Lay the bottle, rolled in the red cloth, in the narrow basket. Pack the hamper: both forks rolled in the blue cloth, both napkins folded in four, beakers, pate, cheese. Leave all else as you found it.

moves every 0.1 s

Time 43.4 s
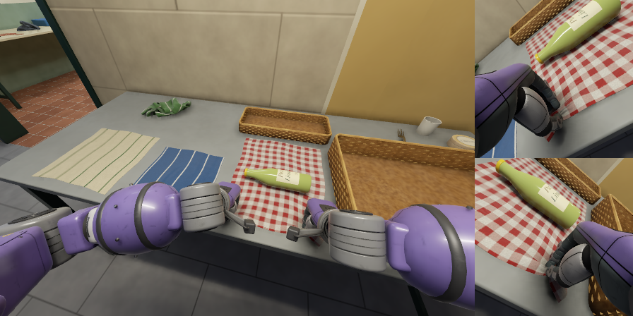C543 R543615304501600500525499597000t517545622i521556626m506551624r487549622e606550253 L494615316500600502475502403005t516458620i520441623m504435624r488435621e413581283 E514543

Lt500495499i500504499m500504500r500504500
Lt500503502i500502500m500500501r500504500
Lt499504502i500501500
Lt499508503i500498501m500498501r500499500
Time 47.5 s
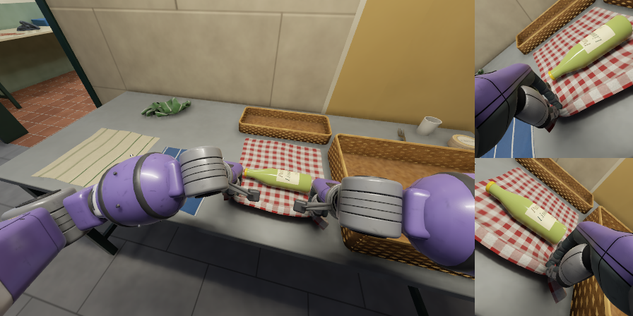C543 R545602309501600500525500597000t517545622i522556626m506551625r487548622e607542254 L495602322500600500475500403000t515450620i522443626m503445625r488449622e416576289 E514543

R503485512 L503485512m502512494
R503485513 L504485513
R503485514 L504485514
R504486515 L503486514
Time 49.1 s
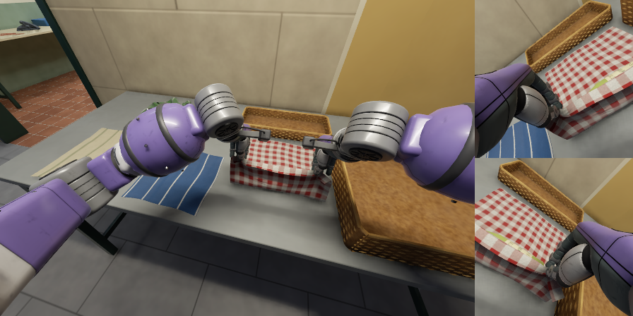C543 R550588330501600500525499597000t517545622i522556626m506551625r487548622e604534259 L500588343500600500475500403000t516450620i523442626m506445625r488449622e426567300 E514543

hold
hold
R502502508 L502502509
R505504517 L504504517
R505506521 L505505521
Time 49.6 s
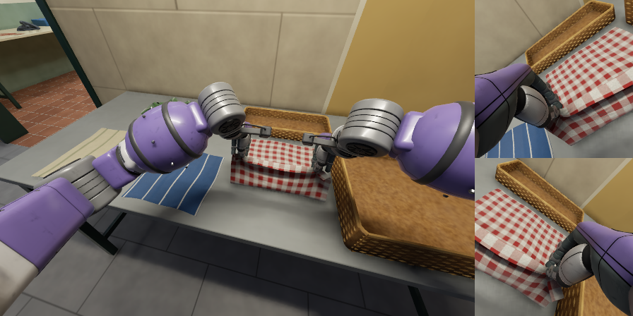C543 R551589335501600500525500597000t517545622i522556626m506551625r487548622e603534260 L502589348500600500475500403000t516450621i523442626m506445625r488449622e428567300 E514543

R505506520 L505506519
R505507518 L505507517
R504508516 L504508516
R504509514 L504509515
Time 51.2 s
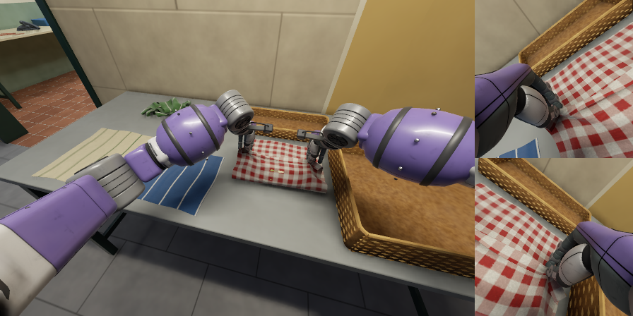C543 R556601354501600500525500597000t517545622i522556626m506551625r487548622e594541269 L507601367500600500475500403000t516450621i523442626m506445625r488449622e438568303 E514543

R502506507 L502507507
R502506506 L502507507
R502507506 L501506506
R501507506 L501506506
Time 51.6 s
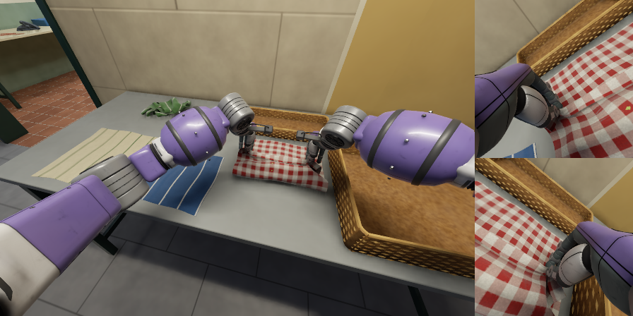C543 R557604357501600500525500597000t517545622i522556626m506551625r487548622e592542270 L507604370500600500475500403000t516450621i523442626m506445625r488449622e440568303 E514543

R501507506 L502507506
R501507505 L502507505
R501508504 L501508504
R501508504 L500509503
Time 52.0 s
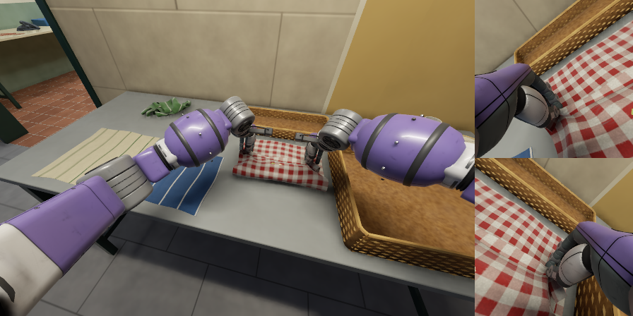C543 R558606359501600500525500597000t517545622i522556626m506551625r487548622e590544271 L508606372500600500475500403000t516450621i523442626m506445625r488449622e442569303 E514543

R501509504 L501509503
R501508503 L501508504e502499501
R501507503e497500502 L501507503e502498501
R501505502 L500504502
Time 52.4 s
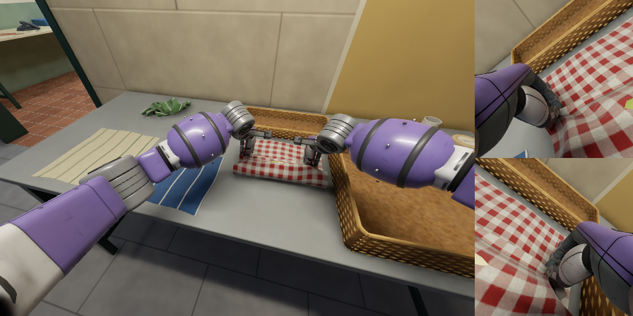C543 R558610361501600500525500597000t517545622i522556626m506551625r487548622e589546272 L508610373500600500475500403000t516450621i523442626m506445625r488449622e443569303 E514543

hold
hold
hold
hold
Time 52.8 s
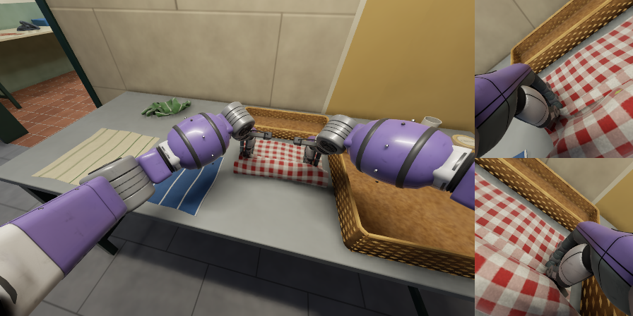C543 R558611361501600500525499597000t517545622i522556626m506552625r487548622e588546272 L508611374500600500475500403000t516450621i523442626m506445625r488449622e443569303 E514543

hold
hold
hold
hold
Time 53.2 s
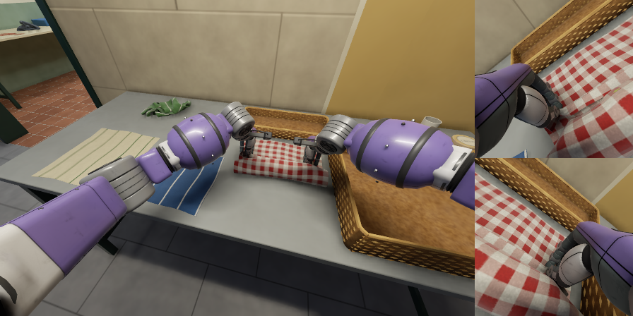C543 R558611361501600500525499597000t517545622i522556626m506552625r487548622e588546272 L508611374500600500475500403000t516450621i523442626m506445625r488449622e443569303 E514543

hold
R500502501 L500503501
R500505501 L501505501
R500506501 L501506501
R501505501 L500505501t505471481
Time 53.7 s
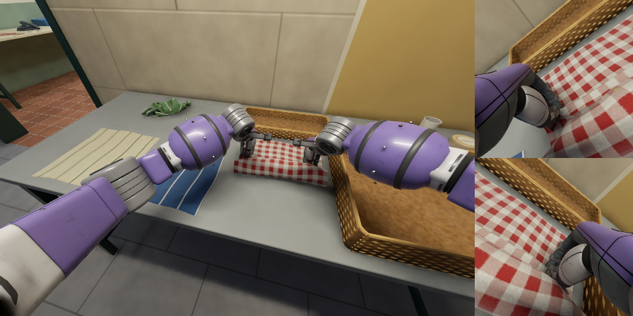C543 R558612361501600500525499597000t517545622i522556626m506552625r487548622e588546272 L508612374500600500475500403000t516450621i523442626m506445625r488449622e443569302 E514543

R501504502t502524487i498481491m499495496r500505500 L500504502t503481489i497519491m499507496r500497500
Rt500502498i499497497m498506499r500512501 Lt500503500i498504497m499497499r500491500
R500501502t499485502i500507499m499513501r500514501 L501500502t499520504i498494499m499491500r500489500
R501500502t499481503i502508500m499514502r501509499 L500500503t499523504i499493499m500490500r500491500
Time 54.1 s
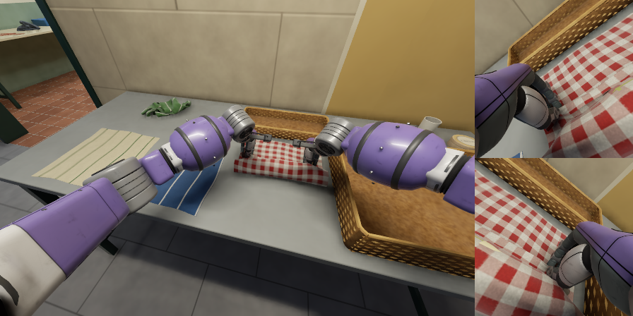C543 R558613362501600500525499597000t516544621i520559625m504557624r487558623e587547273 L509613375500600500475500403000t515455621i521441625m504441625r488442621e444570302 E514543

R501500502t499480503i501508500m500511502r500508499 L500500503t500522503i499493500m500492500r500493500
R500500502t499486501i500504500m500503500 L501500502t500508501i500497501m500497501
R500500502t499491501 L501499502t500501500r500497500
R500500502i500499500r500501500 L501500502t500498500m500501500
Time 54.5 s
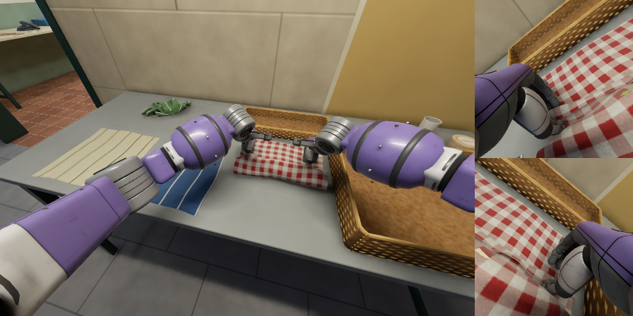C543 R559613363501600500525500597027t515525624i521566625m504566625r487566622e586547273 L509613376500600500475500403025t515474624i521434626m504434625r488435621e445569303 E514543

Rt500498500
Rt500501500 L500500500
Rt501502500
Rt501503500
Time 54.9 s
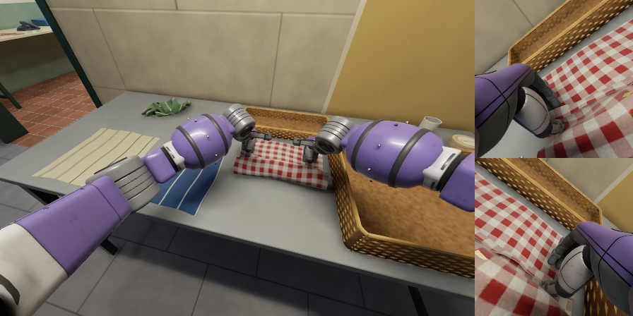C543 R559613363501600500525500597027t515524625i521565625m504566625r487566622e586547274 L509613376500600500475500403022t515472624i521435626m504435625r488434622e445569303 E514543

Rt501503500
R500498500t500503500 L500498500
R500491501t500503500 L500492500
R500485501 L500485501
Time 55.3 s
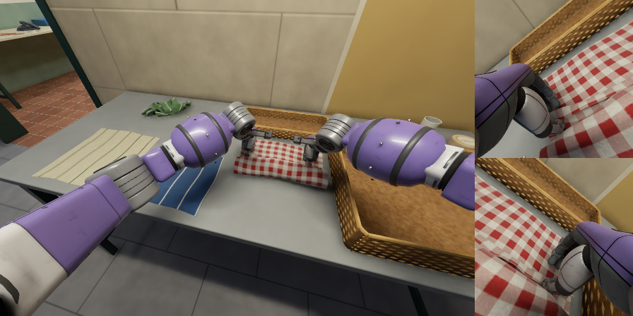C543 R559611363501600500525499597024t515527625i521565625m504566625r487566622e586546273 L509611376500600500475500403022t515472624i521435626m504435625r488434622e445569303 E514543

R500483501 L500483501
R500483501 L500483501
R500482500 L499482501
R499481499 L497481500
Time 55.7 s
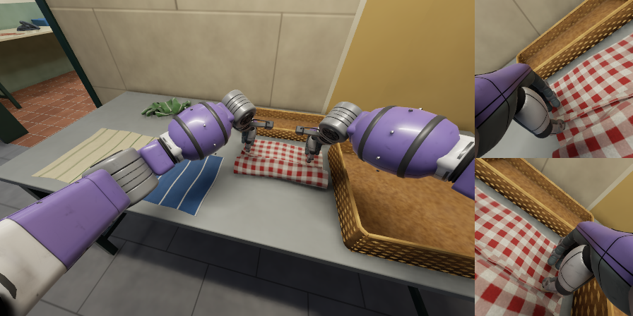C543 R559604363501600500525499597023t515528625i521565625m504566625r487566622e587543273 L509604376500600500475500403022t515472624i521435626m504435625r488434622e445566304 E514543

R497479498e503486500 L494479500
R495478496 L492478499
R494478494 L489477498
R491482492502500500500 L485479496
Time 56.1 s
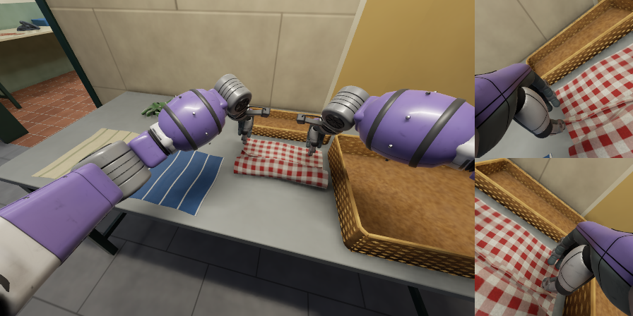C543 R556594361501600501525499597023t515528625i521565625m504566625r487566622e589538273 L505594376500600500475500403022t515472624i521435626m504435625r488434622e442563305 E514543

R488488489508500498500 L481484494
R485494485513500496500 L478488492
R482498483515500496500 L475491490e474497496
R482501483515500496500 L473493489
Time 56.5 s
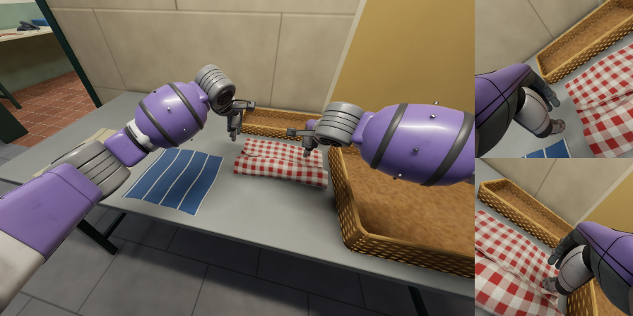C543 R550591356506598520524479595023t515528625i521565625m504566625r487566622e594539269 L494589372500600500475501403022t515472624i521435626m504435625r488434622e432562304 E514543

R481501483516500496500 L473493489
R481502483516500496500e502511497 L474493489
R482502483516499496500 L474493489
R484501486513499497500 L477495490
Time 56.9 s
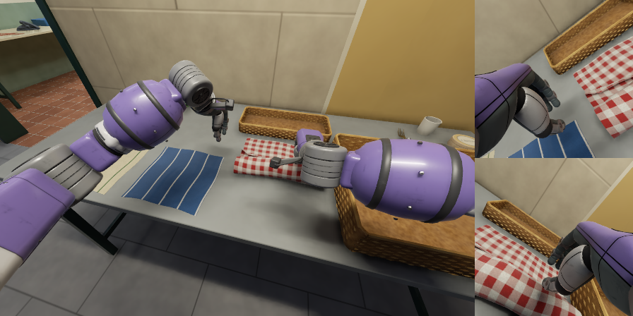C543 R542591349511590543522456587023t515528625i521565625m504566625r487566622e595543267 L483585367500600500475500403022t515472624i521435626m504435625r488434622e421561301 E514543

R491500493507500499500 L488497495
L497499499
hold
hold
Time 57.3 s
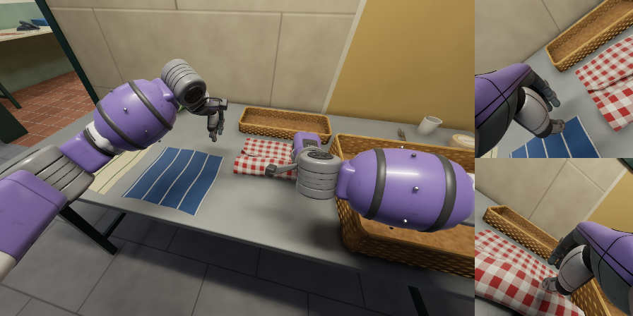C543 R541591348512588546522453585023t515528625i521565625m504566625r487566622e594546267 L481585366500600500475500403022t515472624i521435626m504435625r488434622e418561299 E514543

Rt502501500i500503501
Rt522511498i501516502m500510503r500503501
Rt544529487i503549494m499538504r499517503
Rt547547472i504561482m500567491r497547498
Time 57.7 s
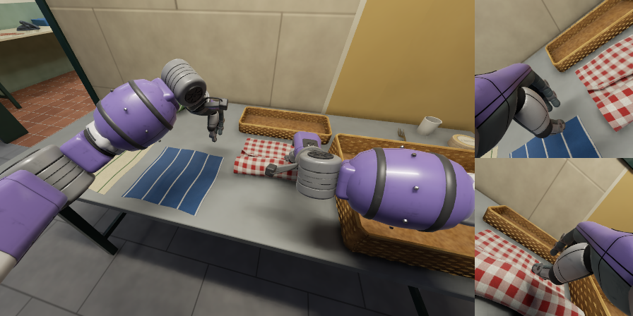C543 R541591348512588546522453585035t550546619i523600625m504592630r487578624e594546267 L481585366500600500475500403022t515472624i521435626m504435625r488434622e418561299 E514543

Rt526556459i504552474m500565480r496561486
Rt498549461i502528480m501542479r497553477
Rt486530476i501512490m501516488
Rt488513491i501507494m500510491r499512490
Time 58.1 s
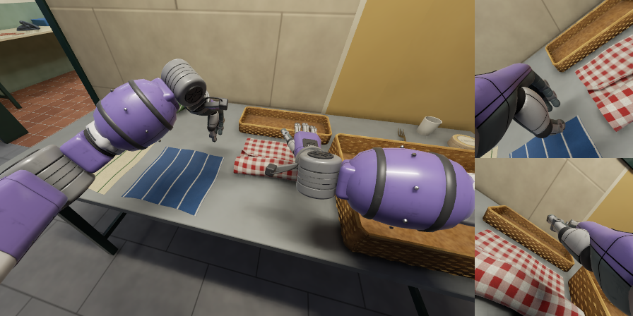C543 R541591348512588546522453585027t560602575i526640601m504647608r483639603e594545267 L481585366500600500475500403022t515472624i521435626m504435625r488434622e418561300 E514543

Rt494504498i501504495m500507493r499507493
R499504496t497501500
R496515488i500500499
R494524482i500499500r500501499
